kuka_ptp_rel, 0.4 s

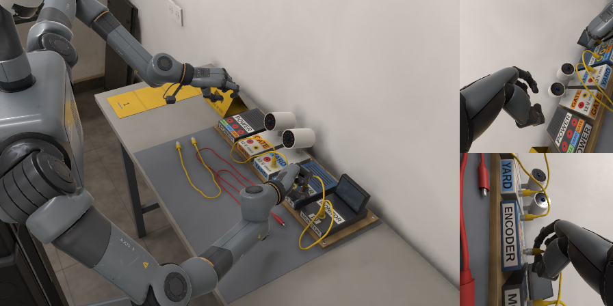R joints 33 30 -53 73 -61 -13 63, 697 -25 69, 83 -6 -56, 34 85 41, 0, tips 14 35 105, 25 56 109, 6 45 63, -14 43 56. L joints 50 103 -86 130 -30 -36 107, 544 280 197, 57 14 -81, -80 35 -50, 13, tips 17 -26 108, 26 -66 109, 6 -44 75, -13 -40 67. Torso joints 727. Base. Camera 251 -788 927, 21 73 -65, 97 -26 1

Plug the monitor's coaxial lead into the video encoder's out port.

R: PTP_REL {A1 -4.13, A2 -2.46, A3 5.64, A4 -0.53, A5 -19.94, A6 0.60, A7 10.33}
L: PTP_REL {A1 0.05, A2 -0.12, A3 -0.01, A4 -0.01, A5 0.18, A6 -0.07, A7 -0.20}
L: GRIP(12.7)
